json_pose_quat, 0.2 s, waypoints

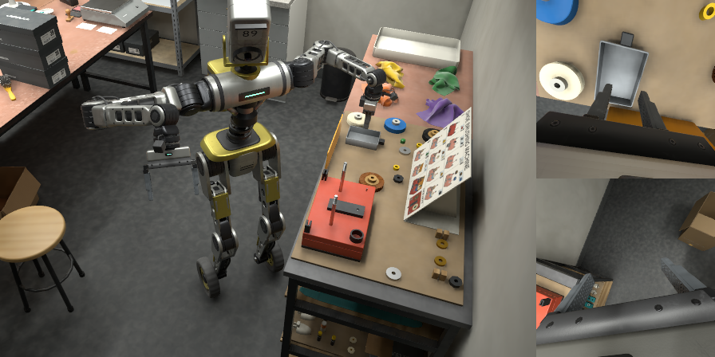R 441 -400 353, 55 -15 -82, -26 -97 0, 110. L 135 512 120, 1 1 -100, 71 -71 0, 44. Base. Camera 1344 -606 1232, -65 35 -67, 45 89 3
{"right": {"position": [0.441, -0.400, 0.353], "rotation": [0.039, 0.946, -0.123, 0.298], "gripper": 0.110}, "left": {"position": [0.135, 0.512, 0.120], "rotation": [0.003, -0.924, -0.383, -0.005], "gripper": 0.044}, "base": [0.000, 0.000, 0.000]}

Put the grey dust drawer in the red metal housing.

{"left": {"position": [0.123, 0.522, 0.118], "rotation": [0.003, -0.924, -0.383, -0.002]}}
